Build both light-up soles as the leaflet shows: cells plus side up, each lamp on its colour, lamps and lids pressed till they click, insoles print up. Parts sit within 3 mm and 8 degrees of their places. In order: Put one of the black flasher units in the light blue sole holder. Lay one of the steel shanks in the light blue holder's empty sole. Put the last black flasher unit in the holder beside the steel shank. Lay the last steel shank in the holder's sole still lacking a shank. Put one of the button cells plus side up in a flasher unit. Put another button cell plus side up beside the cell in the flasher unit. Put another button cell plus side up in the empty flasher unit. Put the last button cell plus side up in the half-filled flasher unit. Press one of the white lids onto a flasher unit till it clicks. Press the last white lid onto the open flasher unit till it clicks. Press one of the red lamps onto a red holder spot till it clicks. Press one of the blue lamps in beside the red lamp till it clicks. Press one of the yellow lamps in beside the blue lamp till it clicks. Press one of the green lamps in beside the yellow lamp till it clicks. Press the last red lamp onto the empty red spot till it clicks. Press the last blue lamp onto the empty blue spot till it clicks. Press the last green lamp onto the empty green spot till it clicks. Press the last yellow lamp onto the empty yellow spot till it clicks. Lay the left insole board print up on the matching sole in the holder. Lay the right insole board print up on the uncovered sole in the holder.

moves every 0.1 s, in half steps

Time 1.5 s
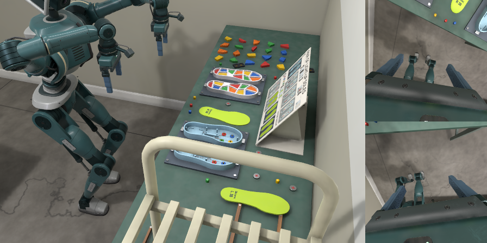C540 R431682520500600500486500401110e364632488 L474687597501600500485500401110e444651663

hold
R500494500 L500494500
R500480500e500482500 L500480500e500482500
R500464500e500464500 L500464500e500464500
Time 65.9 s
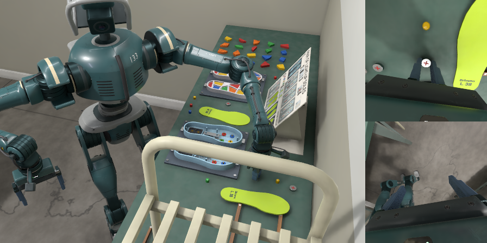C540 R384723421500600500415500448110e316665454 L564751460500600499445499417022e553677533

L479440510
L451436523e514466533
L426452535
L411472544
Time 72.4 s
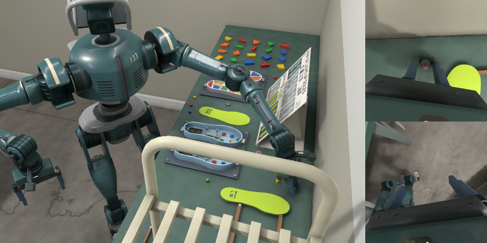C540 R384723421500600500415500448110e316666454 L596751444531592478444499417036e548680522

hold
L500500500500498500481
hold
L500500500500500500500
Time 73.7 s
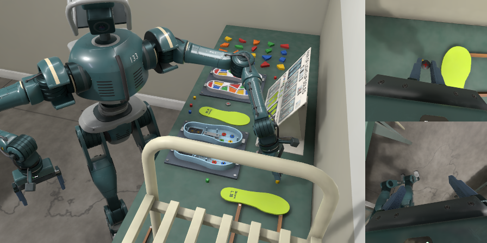C540 R384723421500600500415500448110e316666454 L579740452534592481454499411022e554673536

L401492549501484503500e510482536
L400492551500484500500
L400494551502484501500
L401494549502486501500
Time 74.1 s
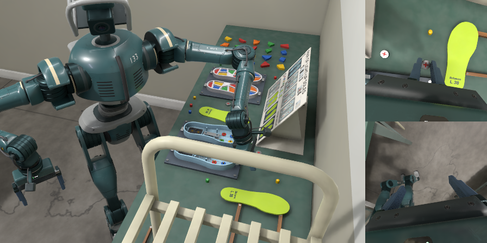C540 R384723421500600500415500448110e316666454 L558739463535592485464498407022e556670542

L401494549501486503500
L400494551499484502500
L400494551502484501500e497502486
L399494548502484501500e494502475
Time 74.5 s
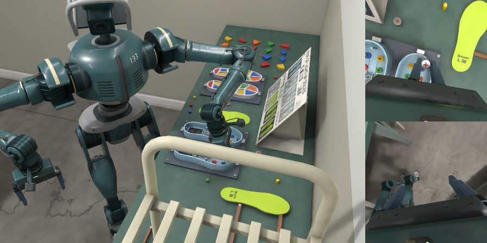C540 R384723421500600500415500448110e316666454 L538737473536593489474498403022e556671542

L399494548502484501500e495502468
L400494551502484501500
L401492549502486501500
L404496548500486500500
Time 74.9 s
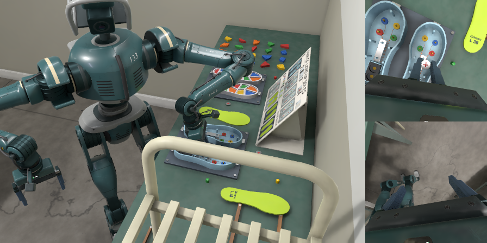C540 R384723421500600500415500448110e316665454 L516736484537593493485499401022e554673534

L417510542500486500500
L435522532500488500500e477528451
L463520519
hold
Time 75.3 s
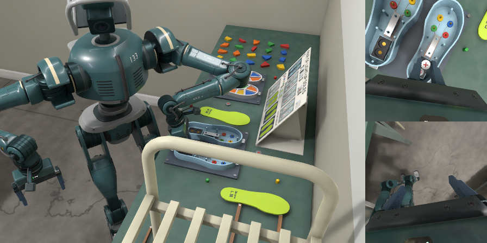C540 R384723421500600500415500448110e316665454 L503739491538593496493499400022e550678524

hold
L500500500
L500504500
L500520500
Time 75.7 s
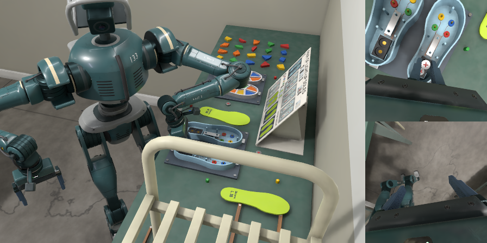C540 R384723421500600500415500448110e316665454 L502739491537593496493499400022e550679524

L500536500
L500534500499500502500
L500524500
L500512500
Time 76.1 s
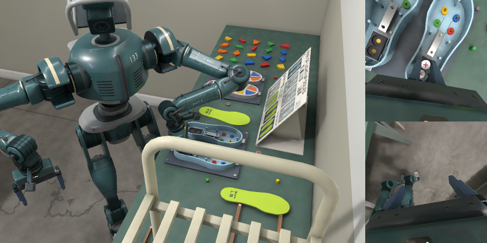C540 R384723421500600500415500448110e316665454 L502745491537593496493499400022e549682525

hold
hold
L500500500
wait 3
L500500500500500500510
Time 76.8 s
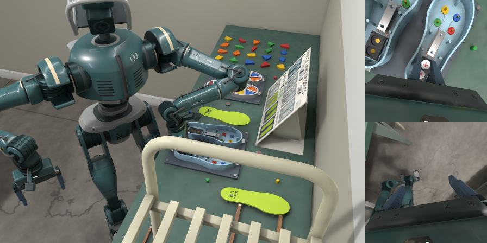C540 R384723421500600500415500448110e316665454 L502745491537593496493499400022e549682525

L500500500500500500508
hold
hold
L500494500
L500476500
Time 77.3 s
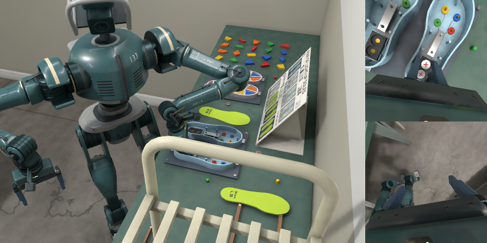C540 R384723421500600500415500448110e316665454 L502745491536593496493499400030e549682525

L501454498
L499436497
L498428499e505454493
L500430500e503434491
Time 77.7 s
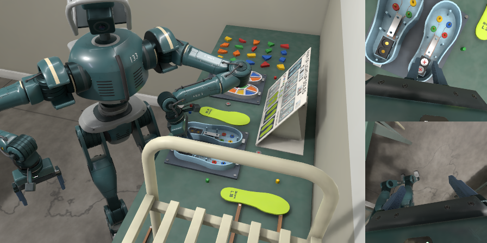C540 R384723421500600500415500448110e316665454 L502733491536593496493498400030e550676525

L502444501e501430492
L500470500
hold
hold
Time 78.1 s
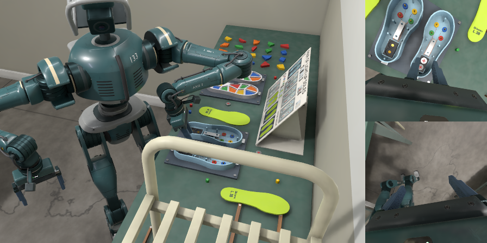C540 R384723421500600500415500448110e316666454 L502726491537593496493498400030e550667524

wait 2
B499501500
B497503500
B493508500
B489513500
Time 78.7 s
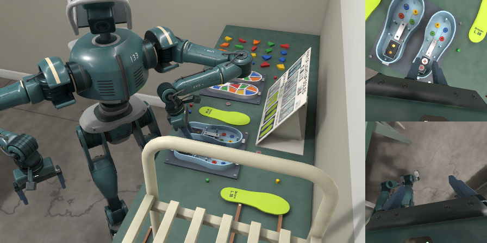C540 R384723422500600500415500448110e317666456 L503726492537593496493499400030e551667525

B485518500
B481522500
B478526500
B475530501
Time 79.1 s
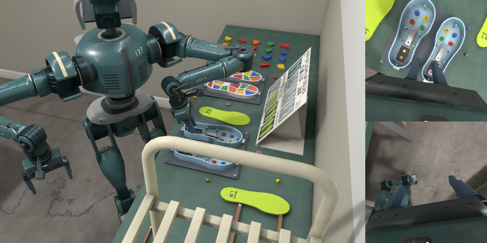C540 R388723433500600500415500448110e320666467 L507726504537593496493499400030e555667536

B473533501
B470535500
B469536500
B468537500
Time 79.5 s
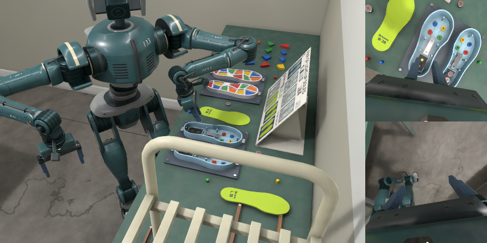C540 R394723452500600500415500448110e326666485 L513726522537593496493499400030e561667555

B468538500
B468538500
B468537501
B469536501
